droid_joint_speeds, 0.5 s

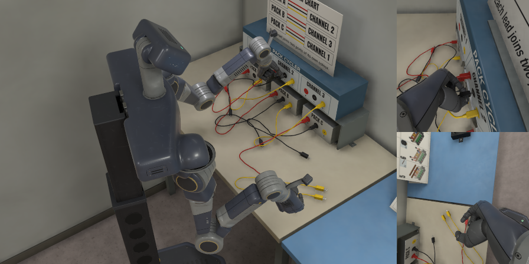R joints 39 10 -19 129 28 -109 103, 421 -208 1031, 52 73 -44, 18 -60 -78, 13, tips 16 27 124, 15 67 125, 7 43 74, -10 40 66, -22 39 59. L joints 35 50 -29 78 9 -100 123, 615 387 1030, 67 -23 -71, 30 -79 54, 1, tips 15 -36 124, 16 -58 125, 7 -45 63, -10 -43 56, -22 -42 51. Torso joints 643. Base. Camera -100 -1095 2266, 16 71 -69, 96 -28 -6

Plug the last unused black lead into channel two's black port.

[0.00, 0.00, 0.00, -0.01, 0.00, 0.01, 0.00, 0.86, 0.000, 0.000, 0.000, 0.000, 0.000, 0.000, 0.000, 0.000, 0.000, 0.000, 0.000, 0.000, 0.000, 0.000, 0.000, -0.13, 0.13, -0.03, -0.22, -0.10, -0.08, 0.34, 0.99, 0.001, -0.002, 0.000, 0.000, 0.004, -0.003, 0.000, 0.000, 0.000, 0.000, 0.000, 0.000, 0.000, 0.000, 0.000, 0.001, 0.000, 0.000, 0.000]
